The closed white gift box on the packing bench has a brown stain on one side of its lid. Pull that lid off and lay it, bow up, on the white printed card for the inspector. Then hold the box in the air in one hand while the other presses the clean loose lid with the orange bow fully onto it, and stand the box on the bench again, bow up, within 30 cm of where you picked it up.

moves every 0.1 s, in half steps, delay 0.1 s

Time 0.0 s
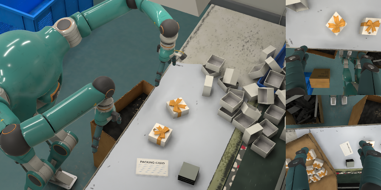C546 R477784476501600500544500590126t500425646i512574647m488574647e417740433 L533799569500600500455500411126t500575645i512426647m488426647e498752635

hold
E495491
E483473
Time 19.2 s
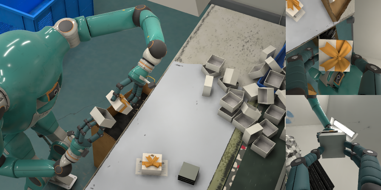C546 R467801500558429540442430458050t500468645i512534647m488534646e361859489 L486783511445563446448423463071t500548645i512460646m488460646e507762616

L482514488498500501500
hold
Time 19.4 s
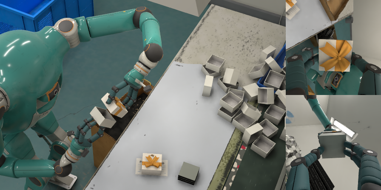C546 R468801500558429540442430458050t500468645i512534647m488534646e361859489 L484785510444563445448423463071t500548645i512460646m488460646e508763615

hold
hold
L497506497500498500500
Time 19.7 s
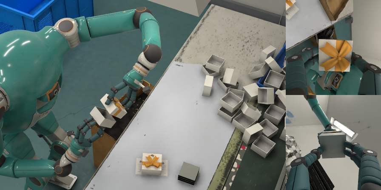C546 R468801500558429540442430458050t500468645i512534647m488534646e361859489 L484785510445563445448422464071t500548645i512460646m488460646e508763615

L491512495502498499500
L489514494
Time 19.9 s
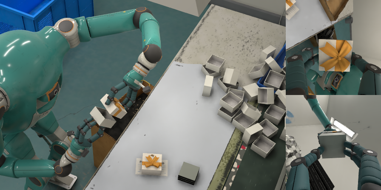C546 R468801500558429540442430458050t500468645i512534647m488534646e361859489 L483786509445563445449422463071t500548645i512460646m488460646e508764615

L491512493
L493510494
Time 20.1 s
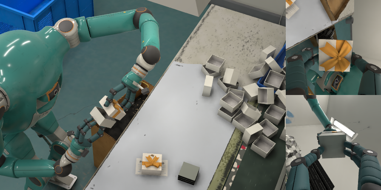C546 R468801500558429540442430458050t500468645i512534647m488534646e361859489 L482787509445563445448423463071t500548645i512460646m488460646e508764614

L494508496
L494506496
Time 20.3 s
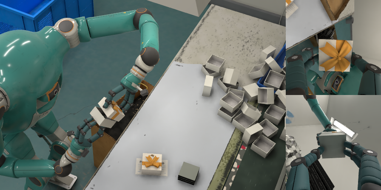C546 R468801500558429540442430458050t500468645i512534647m488534646e361859489 L481788508445563445448423463071t500548645i512460646m488460646e508764614

L495506498
L496502500
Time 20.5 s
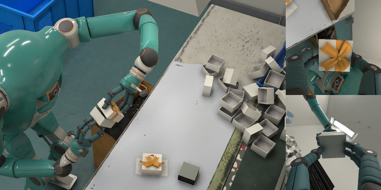C546 R468801500558429540442430458050t500468645i512534647m488534646e361859489 L481789508445563445448423463071t500548645i512460646m488460646e508765614

L496500500
L496498500
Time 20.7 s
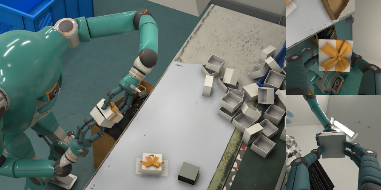C546 R468801500558429540442430458050t500468645i512534647m488534646e361859489 L480789508445563445448423463071t500548645i512460646m488460646e508765614

L494498500
L496498500499498498500
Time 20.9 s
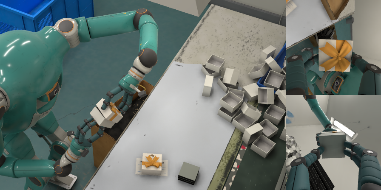C546 R468801500558429540442430458050t500468645i512534647m488534646e361859489 L480789508445563445448423463071t500549645i512460646m488460646e508764614

L496500500500498496500
L496502500501496493500
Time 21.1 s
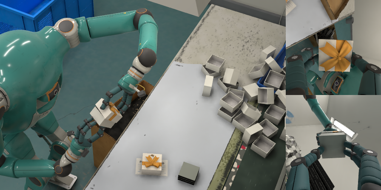C546 R468801500558429540442430458050t500468645i512534647m488534646e361859489 L479789507446564445448423462071t500549645i512460646m488460646e508764614

L495502498501494491500
L495504498499494492500
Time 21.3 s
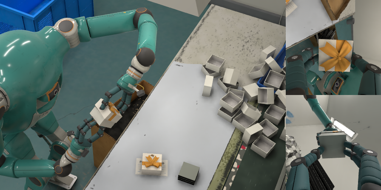C546 R468801500558429540442430458050t500468645i512534647m488534646e361859489 L479789507449566444446425461071t500549645i512460646m488460646e508763614

L495504498499496492500
L495506498500496494500
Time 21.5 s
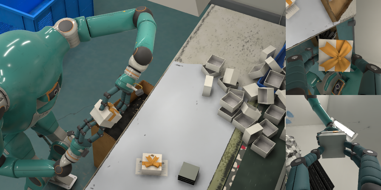C546 R468801500558429540442430458050t500468645i512534647m488534646e361859489 L478790507452567443445427460072t500549645i512460646m488460646e507762615

L496506495500498496500
L497506497
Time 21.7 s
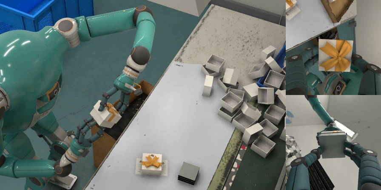C546 R468801500558429540442430458050t500468645i512534647m488534646e361859489 L478790507454568442444428460072t500549645i512460646m488460646e507761615

hold
hold
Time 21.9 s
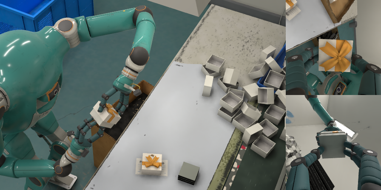C546 R468801500558429540442430458050t500468645i512534647m488534646e361859489 L477791507455568442443428460072t500549645i512460646m488460646e507762615

hold
L497504497
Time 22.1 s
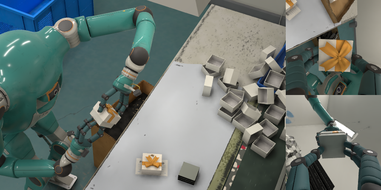C546 R468801500558429540442430458050t500468645i512534647m488534646e361859489 L477791507455568442443428460072t500549645i512460646m488460646e507762615

L491510493500498500500
L488514492499498498500
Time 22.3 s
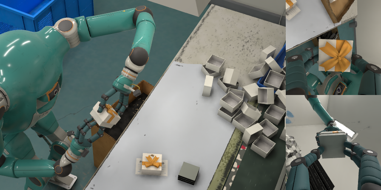C546 R468801500558429540442430458050t500468645i512534647m488534646e361859489 L477792506455568442444428460072t500549645i512460646m488460646e507762614

L488514492
L490512491
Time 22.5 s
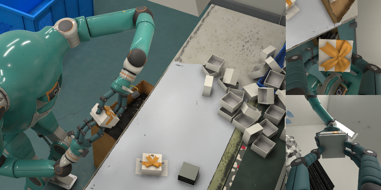C546 R468801500558429540442430458050t500468645i512534647m488534646e361859489 L475793505456568442443428460072t500549645i512460646m488460646e508762614

L491510493502498499500
L493508494
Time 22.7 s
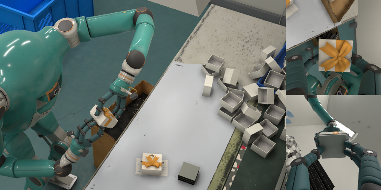C546 R468801500558429540442430458050t500468645i512534646m488534646e361859489 L474794504456568442443429459072t500549645i512460646m488460646e508762613

L494508496e499494498
L494508496
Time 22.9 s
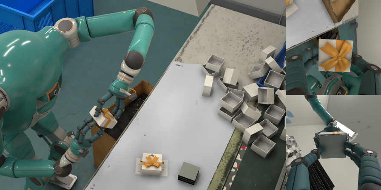C546 R467801500558429540442430458050t500468645i512534646m488534646e361859489 L474795504456569442443429459071t500549645i512460646m488460646e508762612

L493508494
hold
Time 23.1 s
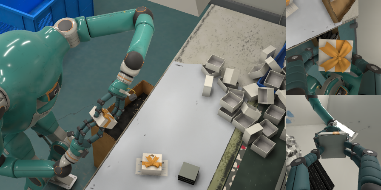C546 R467802499558429540442430458050t500468645i512534646m488534646e361859489 L474795504456569442443429459071t500549645i512460646m488460646e508761612

L494506496
L495506498
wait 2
Rt500508498i500493499m500493499 L497504499
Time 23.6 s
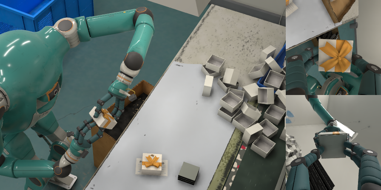C546 R467802499558429540442430458050t500468645i512534646m488534646e361859489 L474795504456568442443429459071t500549645i512460646m488460646e508762612

Rt500500499i500498500m500498500 L498502501
Rt500495500i500502500m500502500 L500500500
Rt500494500i500503500m500503500 L500498500
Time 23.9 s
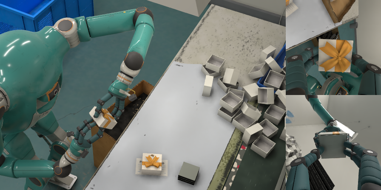C546 R467801499558429540442430458050t500467645i512534646m488534646e361859489 L474795504456568442443429459071t500549645i512460646m488460646e508762612

Rt500494501
Rt500495501i500503501m500503501
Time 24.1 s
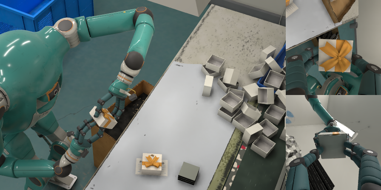C546 R467801500558429540442430458054t500464645i512535646m488535646e361859489 L474795504456568442443429459071t500549645i512460646m488460646e508761612

Rt500496501m500503501
Ri500502500
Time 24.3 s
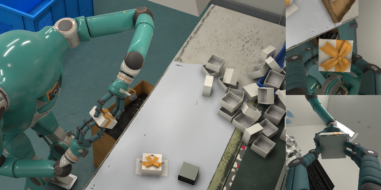C546 R467801500558429540442430458059t500461646i512537647m488537647e361859489 L474795504456568442443429459072t500549645i512460646m488460646e508761612

R497502499i500502500
R495504498t500501500
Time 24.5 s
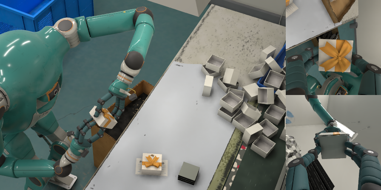C546 R467801500557429540442430458061t500459646i512537647m488538647e361859489 L474795504456568442443429459072t500549645i512460646m488460646e508761612

R493508494i500499500m500499500
R493508494t500507499i500494499m500494499
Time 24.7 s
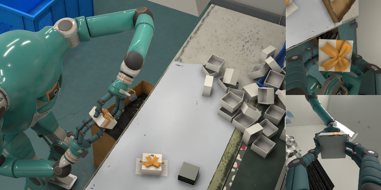C546 R466802499558429540442430458061t500460646i512538647m488538647e360859489 L474795504456569442443429459072t500549645i512460646m488460646e508761612

R495508498t500508499i500493499m500493499
R497504499t500501500i500501500m500501500
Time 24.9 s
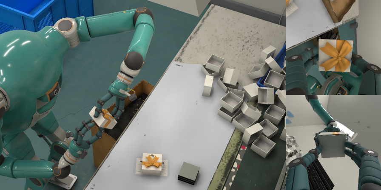C546 R466803499558429540442430458052t500465645i512534646m488534646e359859489 L474795504456569442443429459072t500549645i512460646m488460646e508761612

Rt500497500m500503500
hold
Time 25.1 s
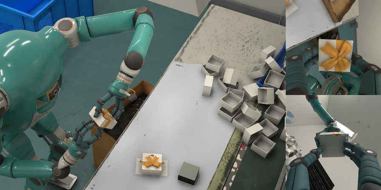C546 R466803499558429540442430458054t500464645i512535646m488535647e359859489 L474795504456569442443429459072t500549645i512460646m488460646e508761612

Rt500496500i500503500m500503500 L503498503
R497506497t500489500i500511500m500511500 L517486510
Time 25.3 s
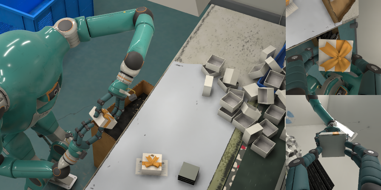C546 R466803499558429540442430458058t500462645i512537646m488537646e359859489 L474795504456569442443429459072t500549645i512460646m488460646e508761612

R491512495t500481500i500518500m500519500 L534478520501502497500
R488514492t500482500i500519500m500519500 L556494526506502489500
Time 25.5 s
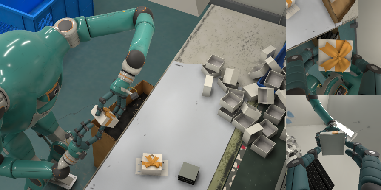C546 R465804498558429540442430458076t500453646i512546647m488546647e358859490 L478793506457569442442429459072t500549645i512460646m488460646e507761614

R488514492t500488500 L571518531514502481500
R490514491 L578538531518500475500
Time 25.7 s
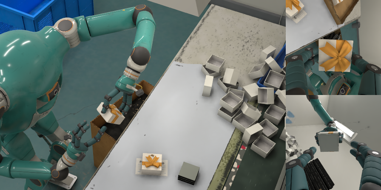C546 R464806497558429540442430459096t500443646i512556647m488556647e357859490 L485794509461574446438435456072t500549645i512460646m488460646e507760616

R491512493 L576548527518502471500
R494506496 L573556524520502470500e500490494
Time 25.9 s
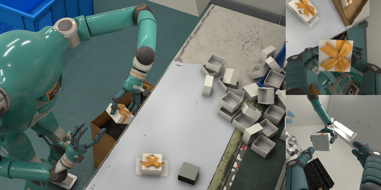C546 R463807497558429540442430458099t500441646i512558647m488558647e356858490 L494800513469581451431445452072t500549645i512460646m488460646e507760616

R497502499 L570560523522502469500
L567562522522502469500
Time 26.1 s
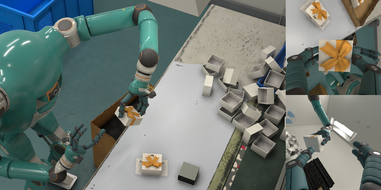C546 R462807496558429540442430458100t500441646i512558647m488558647e356858490 L501806515478588458425457449072t500549645i512460646m488460646e507759614

L566564523519502468500
R500500500 L563568522519500468500
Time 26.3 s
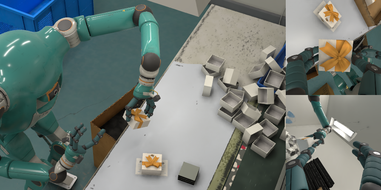C546 R462807496558429540442430458100t500441646i512558647m488558647e356858490 L509813518488593465421470447072t500549645i512460646m488460646e507760613

L560570519520500470500
L556572516520502470500
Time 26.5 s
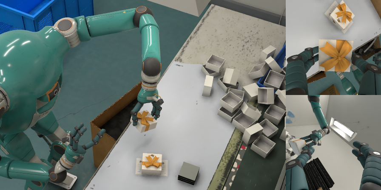C546 R462807496558429540442430458100t500441646i512558647m488558647e356858490 L516821520498596472418482445072t500549645i512460646m488460646e508761611

L550574516518502471500
L536568513511500480500e504512483
